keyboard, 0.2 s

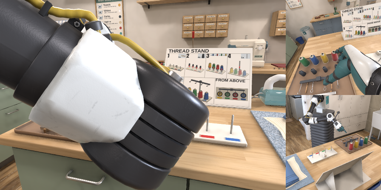R -155 125 631, -54 71 46, 65 0 76, 72, tips 15 -12 123, 15 106 124, 6 44 75, -10 40 66, -21 39 60. Base. Camera 317, -1 28 96, 100 2 0

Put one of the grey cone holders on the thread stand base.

> d20 r1 w3 k2 e8 l3 x1
